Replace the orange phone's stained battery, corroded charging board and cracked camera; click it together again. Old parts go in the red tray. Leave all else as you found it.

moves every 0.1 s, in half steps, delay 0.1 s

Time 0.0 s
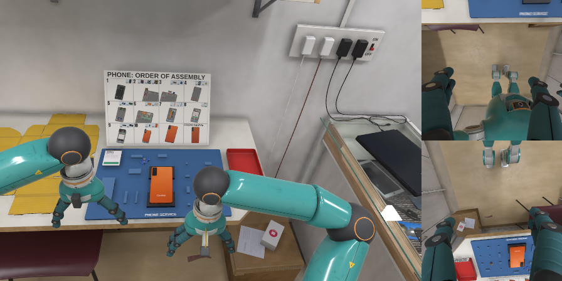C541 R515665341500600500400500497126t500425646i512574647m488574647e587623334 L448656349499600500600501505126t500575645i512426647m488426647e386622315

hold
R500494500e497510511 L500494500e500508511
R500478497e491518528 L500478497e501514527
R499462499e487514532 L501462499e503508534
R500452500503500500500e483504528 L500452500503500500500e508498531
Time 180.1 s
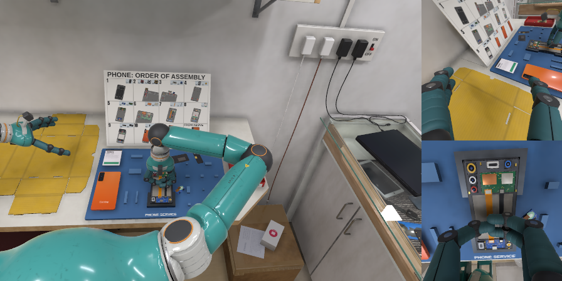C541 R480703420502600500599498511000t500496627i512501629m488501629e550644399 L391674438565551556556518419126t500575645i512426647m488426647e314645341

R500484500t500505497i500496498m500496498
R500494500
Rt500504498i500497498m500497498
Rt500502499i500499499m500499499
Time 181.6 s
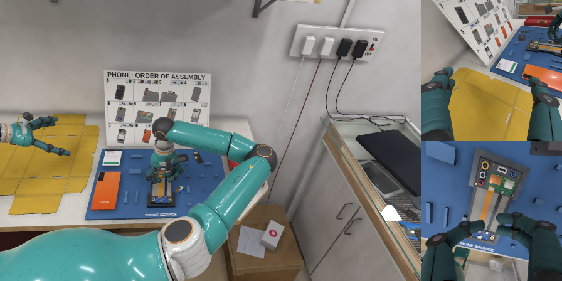C541 R484699421502600501586498551021t500479630i512517630m488517630e554643396 L391674438565551556556518419126t500575645i512426647m488426647e314645341

R528500503499418499500m500502500e521494482
R527500501500418500500t500500499e520490480
R527500501500418500500e520492480
R527502501500418500500
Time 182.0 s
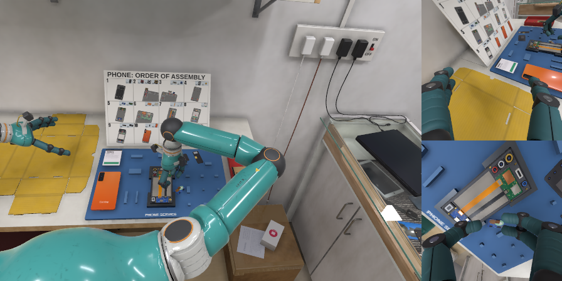C541 R491699421501600501533498595030t500476630i512523630m488523630e559641391 L391674438565551556556518419126t500575645i512426647m488426647e314644341

R527504501500422500500
R527508504500430500500
R525516503500456500500
R524522501
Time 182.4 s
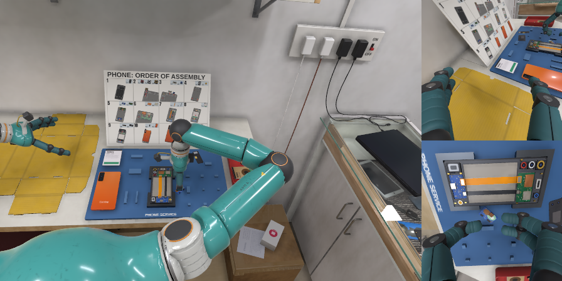C541 R497700422500600501479499598029t500476629i512523630m488523630e564641387 L391674438565551556556518419126t500575645i512426647m488426647e314645341

R516516501
hold
hold
hold
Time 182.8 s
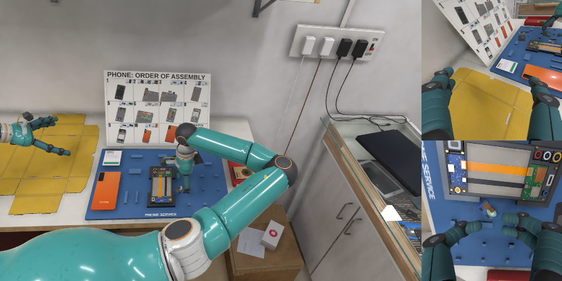C541 R500703422500600501476499597029t500476629i512523630m488523630e565642385 L391674438565551556556518419126t500575645i512426647m488426647e314645341

hold
R500512500
R500524500
R500526500
R500522500
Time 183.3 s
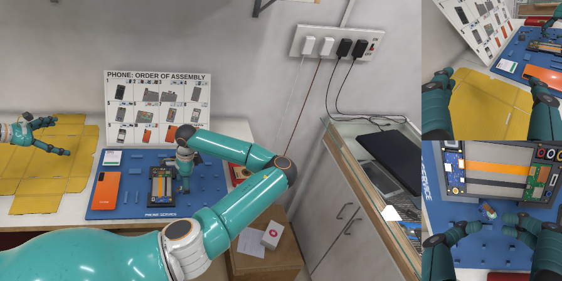C541 R500706422500600501476499597029t500476629i512523630m488523630e565643386 L391674438565551556556518419126t500575645i512426647m488426647e314645341

R500516500
R500512500
R500510500
R500510500
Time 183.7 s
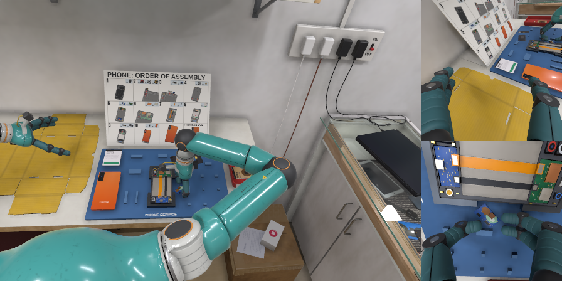C541 R500710422500600501476499597029t500476629i512523630m488523630e565644386 L391674438565551556556518419126t500575645i512426647m488426647e314645341

hold
Rt500500501
Rt500504501i500496500m500496500
hold
Ri500495500m500495500
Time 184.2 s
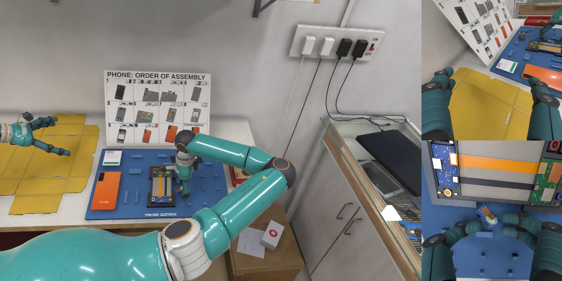C541 R500710422500600501476499597028t500477629i512522630m488522630e565644386 L391674438565551556556518419126t500575645i512426647m488426647e314645341

Rt500503500i500495500m500495500
R500506503t500503500i500496500m500495500
Ri500495500m500495500
Rt500504501m500495501
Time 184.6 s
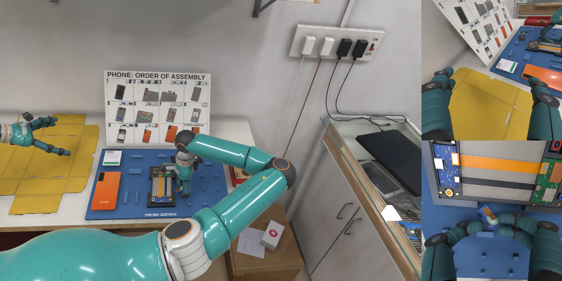C541 R500710422500600501476499597020t500479629i512517630m488516630e565644386 L391674438565551556556518419126t500575645i512426647m488426647e314645341

Rt500499501i500500501
Ri500501500m500495500
Rm500495500
Rm500495500
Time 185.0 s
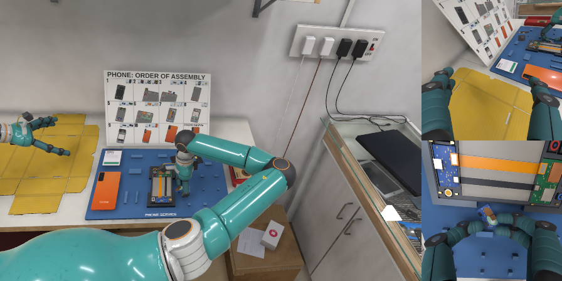C541 R500710422500600501476499597017t500479629i512515630m488511631e565644386 L391674438565551556556518419126t500575645i512426647m488426647e314645341

Rm500495500
Rm500495500
Rt500504500i500498500m500499500
Rt500506499i500497499m500499499
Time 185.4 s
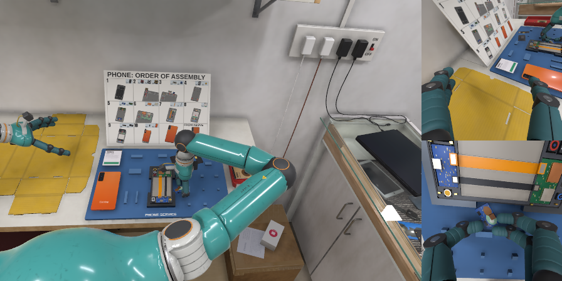C541 R500710422500600502476499597016t500479629i512516630m488507631e565644386 L391674438565551556556518419126t500575645i512426647m488426647e314645341

hold
Ri500497499m500498499
hold
hold
R500498500
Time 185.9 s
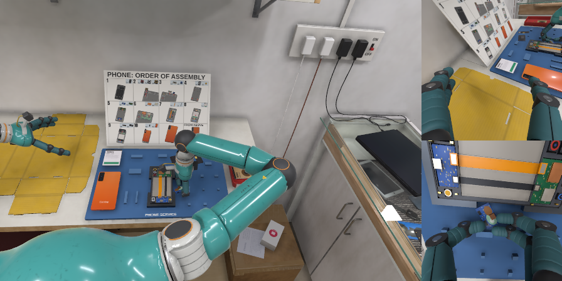C541 R500710422500600502476499597013t500481629i512515630m488507630e565644386 L391674438565551556556518419126t500575645i512426647m488426647e314645341

R500492500
R501482501
R501476499t500504499i500495498m500497499
R501472499t500503499m500498499
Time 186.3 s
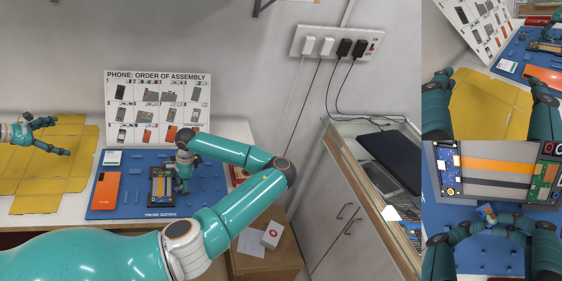C541 R500707422500600501476499597012t500482629i512515631m488507630e565643386 L391674438565551556556518419126t500575645i512426647m488426647e314645341

R500472500i500496498
R500484503m500499500
R500496500
hold
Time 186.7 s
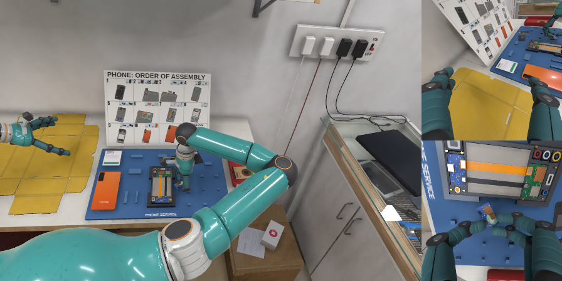C541 R500703422500600501476499597012t500482629i512515631m488506630e565642385 L391674438565551556556518419126t500575645i512426647m488426647e314645341

hold
hold
R501480501
R506462503
R528462514500502500500
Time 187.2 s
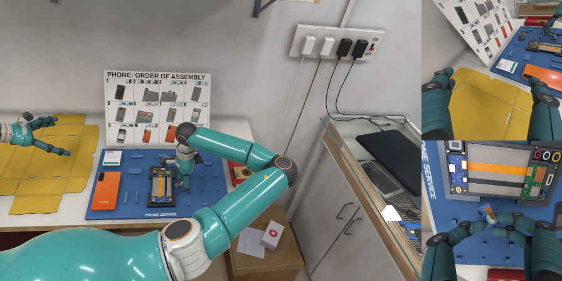C541 R500701422500600501476499597012t500482629i512515631m488506631e565641385 L391674438565551556556518419126t500575645i512426647m488426647e314645341

R554476526500504500500
R575488536500506500500e524482465
R588496543499506499500e523480463
R593500546499506499500
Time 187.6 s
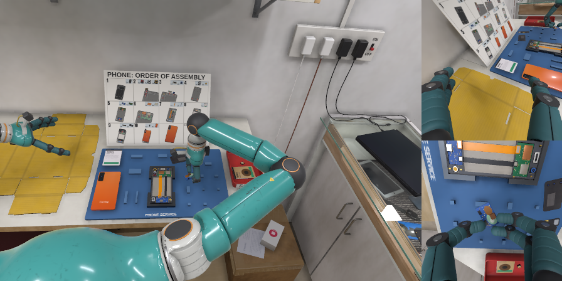C541 R513695428500600501480499598012t500482629i512515631m488506631e570636378 L391674438565551556556518419126t500575645i512426647m488426647e314644341

R593502546500508500500
R593498546500508500500
R593500543500506500500
R592500544501506499500t500504498i500495498
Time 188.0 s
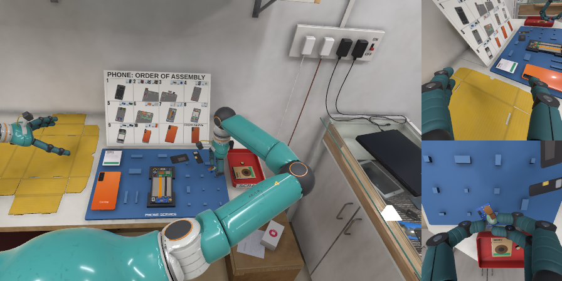C541 R534695438499600500485500599012t500482629i512515631m488506631e572636374 L391674438565551556556518419126t500575645i512426647m488426647e314645341

R588502543501506499500
R573508534500506497500
R558516527
R538524518501502499500t500503499
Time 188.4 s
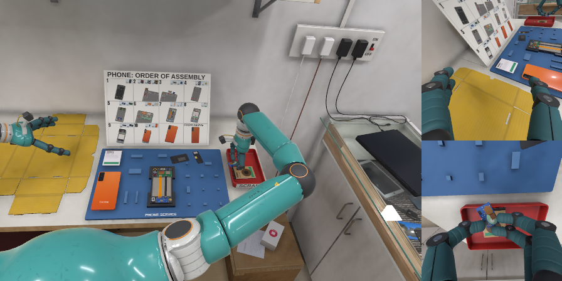C541 R550696445500600500489500599012t500482629i512515631m488506631e572637374 L391674438565551556556518419126t500575645i512426647m488426647e314645341

R523526511
R510518504
R503506503i500496498
hold
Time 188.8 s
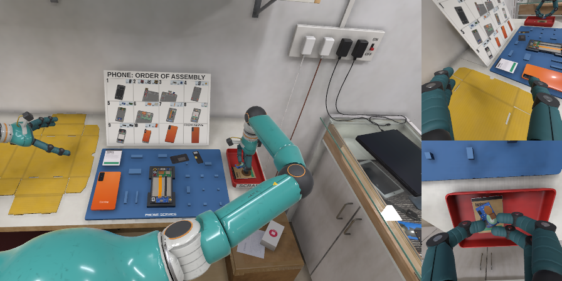C541 R556701448500600501490499599012t500482630i512515631m488506631e572639375 L391674438565551556556518419126t500575645i512426647m488426647e314645341

hold
hold
R499512499m500500501
R499526499
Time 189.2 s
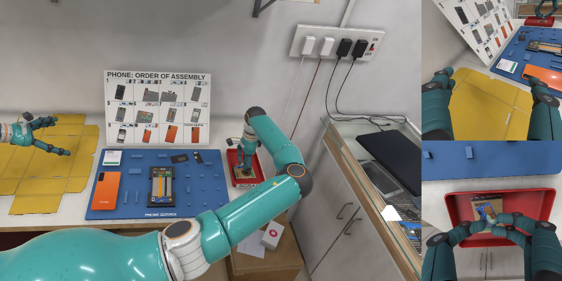C541 R556701448500600501490499599012t500482630i512515631m488506631e572639375 L391674438565551556556518419126t500575645i512426647m488426647e314645341

R499532499500502500500
R499530499m500500499
R499522499
R499516499
